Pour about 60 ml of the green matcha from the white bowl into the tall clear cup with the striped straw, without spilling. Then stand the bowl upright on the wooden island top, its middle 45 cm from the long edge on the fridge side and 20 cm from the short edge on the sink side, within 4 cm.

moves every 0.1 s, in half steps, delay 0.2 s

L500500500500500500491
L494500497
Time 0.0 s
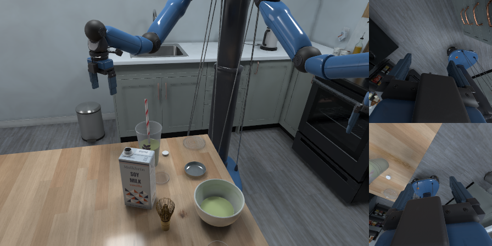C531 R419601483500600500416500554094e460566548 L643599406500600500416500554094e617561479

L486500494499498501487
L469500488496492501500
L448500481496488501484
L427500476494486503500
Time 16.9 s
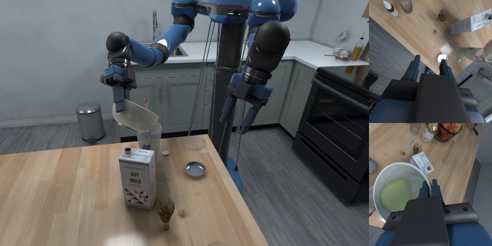C531 R454587413515569429449444435011e470573526 L532583389473596491426486566052e567559465

hold
hold
hold
hold
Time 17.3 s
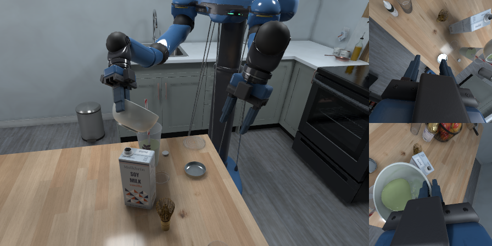C531 R454587413515569429449444435011e470573526 L532583389473596491426486566052e567559465

hold
hold
hold
hold
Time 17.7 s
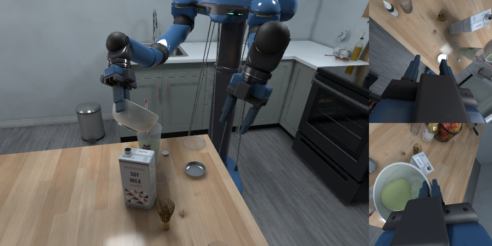C531 R454587413515569429449444435011e470573526 L532583389473596491426486566052e567559465

hold
R504492507493500507500
R508488514484500512500
R511486517480500514500
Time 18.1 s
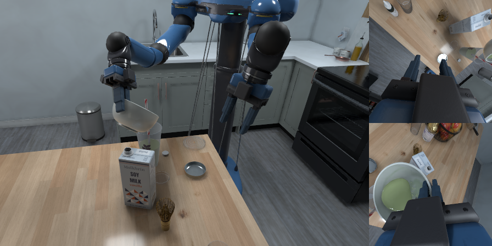C531 R454587413515569429449444435011e470573526 L532583389473596491426486566052e567559465

R511484517480500514500
R514484517480500514500
R514486517483500514500
R512488516486500511500
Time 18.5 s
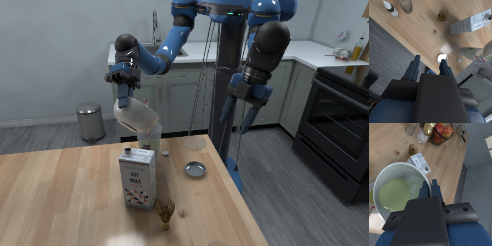C531 R456585416507560420455431444011e473588530 L532583389473596491426486566052e567559465

R510488513487500510500
R508492511489500508500
R510492513489500508500
R510490513489500508500
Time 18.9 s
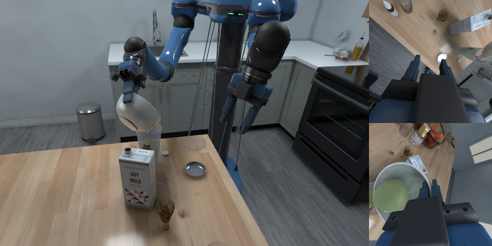C531 R458583419503551414462421452011e476597534 L532583389473596491426486566052e567559465

R510490513489500508500
R510492513489500508500
R510492513489500508500
R507494510
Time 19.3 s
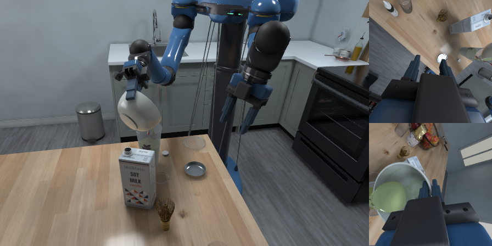C531 R460582422499543410468414460011e479603537 L532583389473596491426486566052e567559465

hold
hold
R500498500499500501500
hold
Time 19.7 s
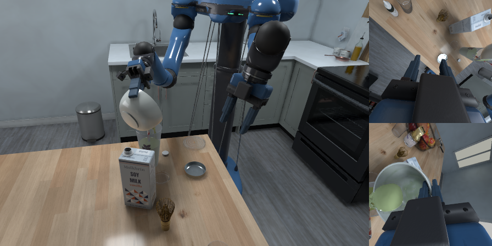C531 R461581423497538408471411464011e480607539 L532583389473596491426486566052e567559465

hold
hold
R499496501501500499500
R492502491510500490500
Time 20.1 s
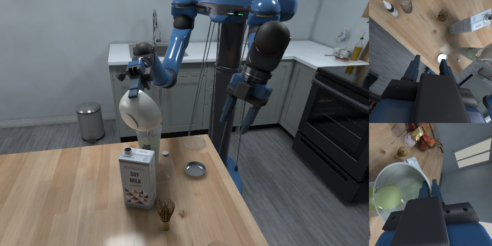C531 R461581423497538407472411465011e480607539 L532583389473596491426486566052e567559465

R485506481520500483500
R481508477526500481500
R482512478526500481500
R485512481526500481500
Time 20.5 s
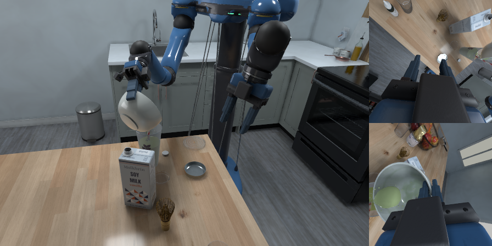C531 R459582421500545411465416458011e478602536 L532582389473596491426486566052e567559465

R485512484526500481500
R486512486526500481500
R490514487526500481500
R494506494517500489500
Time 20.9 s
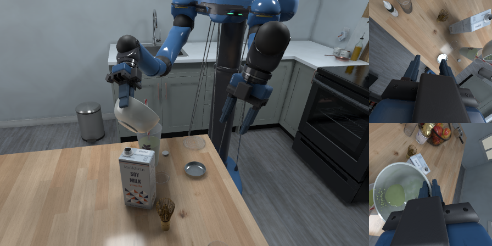C531 R455586416508561421454432442011e473586530 L532583389473596491426486566052e567559465

hold
hold
R500496503
hold
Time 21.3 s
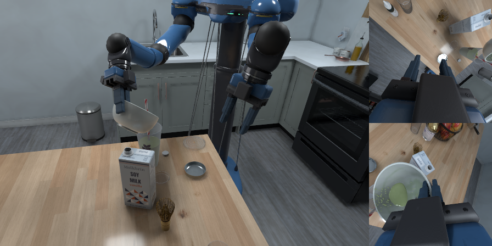C531 R454588414514570430449444435011e471574526 L532583389473596491426486566052e567559465

hold
hold
hold
hold
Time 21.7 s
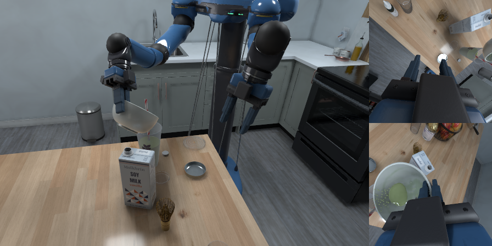C531 R454588414514570429449444435011e471574526 L532583389473596491426486566052e567559465

hold
hold
hold
hold
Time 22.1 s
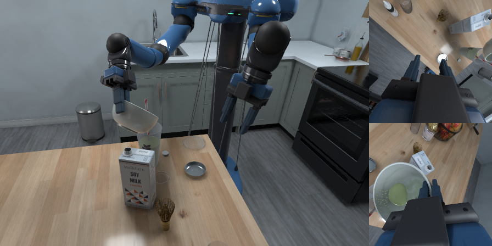C531 R454588414514570429449444435011e471574526 L532583389473596491426486566052e567559465

hold
hold
hold
hold
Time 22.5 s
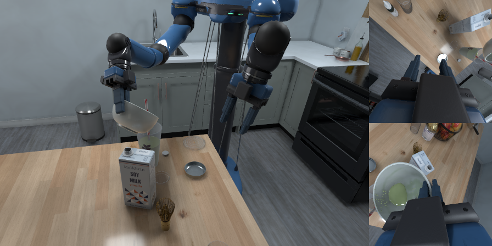C531 R454588414514570429449444435011e471574526 L532583389473596491426486566052e567559465

hold
hold
hold
R500490506504500496500
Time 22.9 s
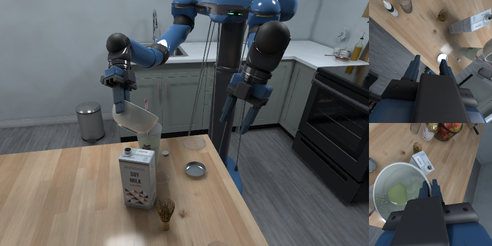C531 R454588414514570429449444435011e471574526 L532583389473596491426486566052e567559465

R498484507507502493500
R487482510509506486500
R479482512509512480500
R467484518509522475500
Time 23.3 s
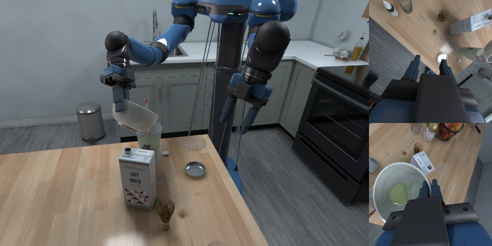C531 R453587414515571431447447434011e470571526 L532583389473596491426486566052e567559465

R459488523508530470500
R454494525506536469500
R454500525509538469500
R454506525508540470500
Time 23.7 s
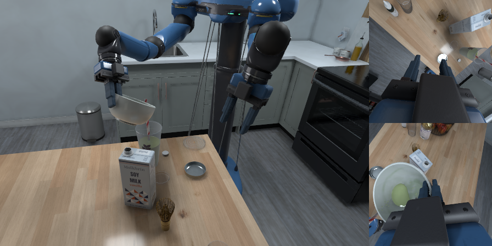C531 R446584417518572433428463441011e465567527 L532583389473596491426486566052e567559465

R457508525508542473500
R458516526509542475500
R461518526509542475500
R464524526510544476500
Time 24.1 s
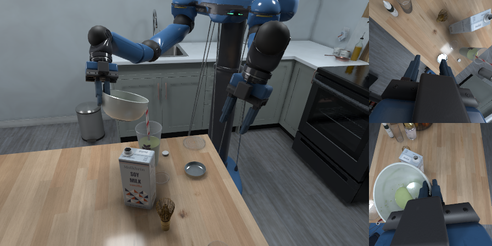C531 R437586422514572432410481462011e461572530 L532583389473596491426486566052e567559465

R466526525510546479500
R468532525510546482500
R474536525510546482500
R478544524512546483500
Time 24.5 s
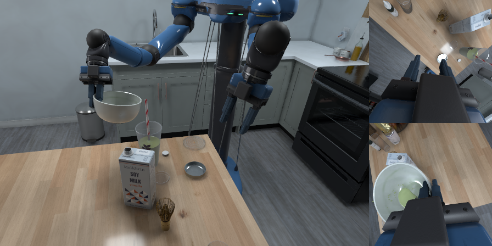C531 R428592427503576435400502498011e460577532 L532583389473596491426486566052e567559465

R478550521510548485500
R483560519509548489500
R484570518507548490500
R488582514504546493500
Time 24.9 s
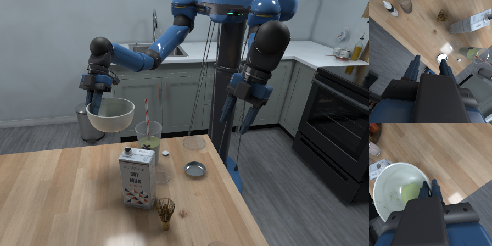C531 R422602432489581443407512535011e461583533 L532583389473596491426486566052e567559465

R491592511500544497500
R497598508500538500500
R500598506499530499500
R503590506499520499500
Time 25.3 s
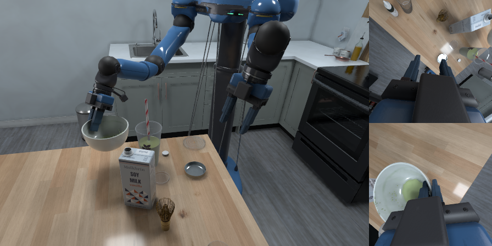C531 R418621435473584453426514566011e466590534 L532583389473596491426486566052e567559465

R503578506499512499500
R501556501499506499500
R503540500
R503526500
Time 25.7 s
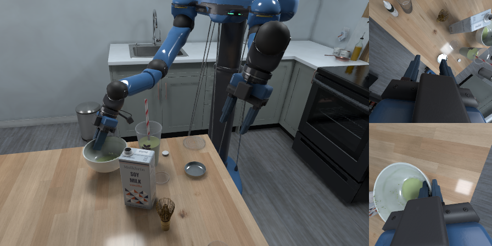C531 R418642436465584459439513578011e469594535 L532583389473596491426486566052e567559465

R503516500
R500506500
hold
hold
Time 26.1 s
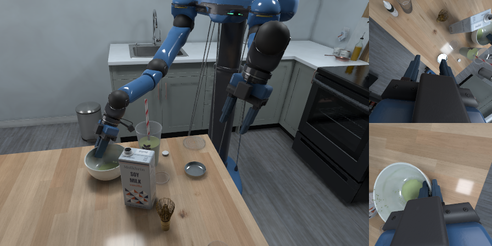C531 R418649436465584458439513578011e469593534 L532583389473596491426486566052e567559465

hold
hold
hold
hold
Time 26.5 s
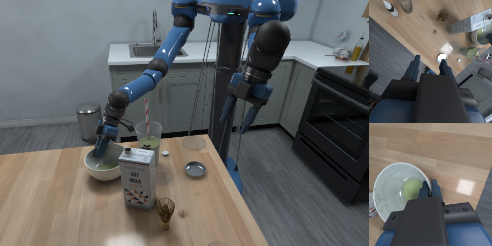C531 R418649436465584458439514578011e469593534 L532583389473596491426486566052e567559465

R500498500
hold
hold
hold
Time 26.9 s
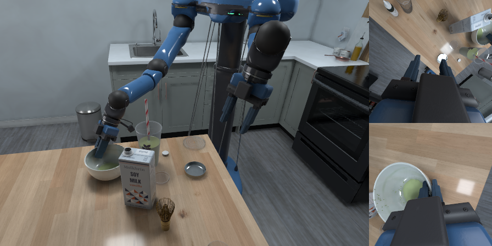C531 R418649436465584458439514578011e469593534 L532583389473596491426486566052e567559465

R500500500500500500517
hold
hold
hold
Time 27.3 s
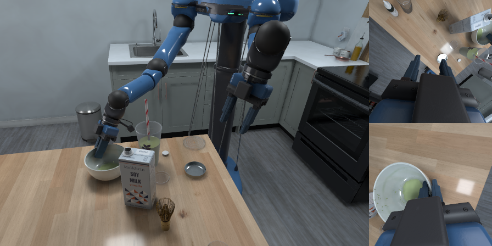C531 R418649436465584458439514578011e469593534 L532582389473596491426486566052e567559465

hold
hold
R500496503500500500524
R501490504
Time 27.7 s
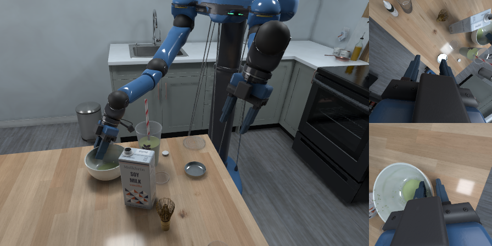C531 R418649436465584458439514578028e469593534 L532583389473596491426486566052e567559465

R504482507
R505464511499500501500
R507446516
R510430519
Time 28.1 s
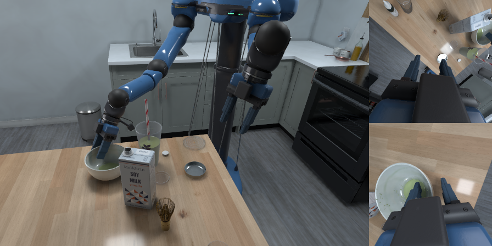C531 R419647436465584458439514578052e469595535 L532583389473596491426486566052e567559465

R511422523
R510426521
R508436517
R505456511
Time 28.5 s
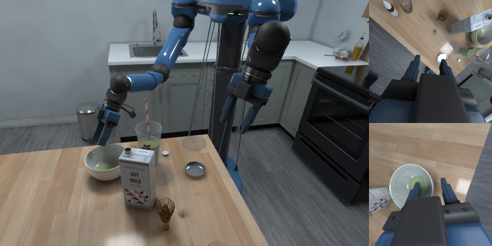C531 R421633441465583457439514578052e471601538 L532583389473596491426486566052e567559465

R503474509
R501486504
hold
hold
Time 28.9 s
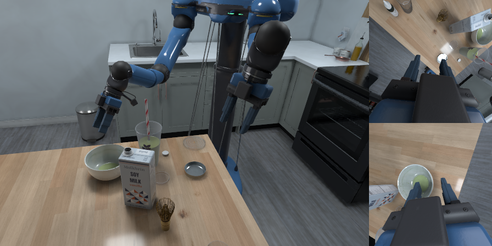C531 R422623443465583457439514578052e471601538 L532582389473596491426486566052e567559465

hold
hold
hold
R499500499
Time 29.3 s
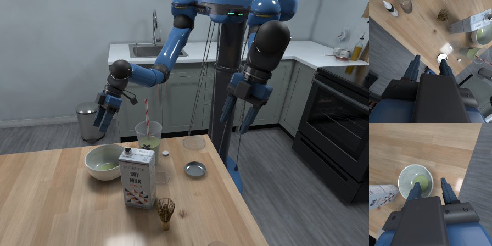C531 R422622444465583458439514578052e471601538 L532583389473596491426486566052e567559465

hold
hold
hold
hold
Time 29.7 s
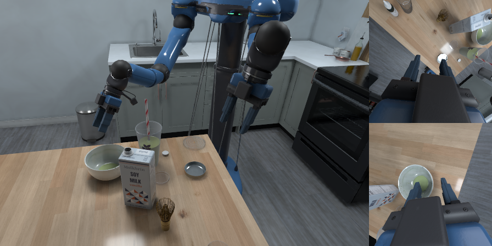C531 R422622443465583458439514578052e471600538 L532583389473596491426486566052e567559465

hold
hold
hold
hold
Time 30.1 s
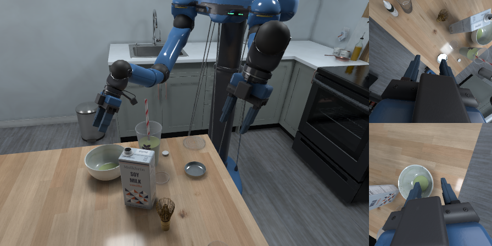C531 R422622443465583458439514578052e471600538 L532583389473596491426486566052e567559465

hold
hold
hold
hold
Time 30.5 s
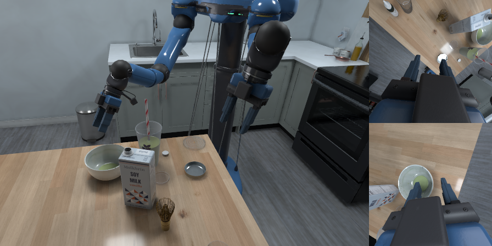C531 R422622443465583458439514578052e471600538 L532583389473596491426486566052e567559465

R500498500
hold
hold
hold
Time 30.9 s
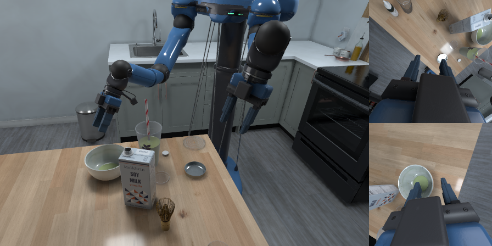C531 R422622443465583458439514578052e471600538 L532583389473596491426486566052e567559465

done
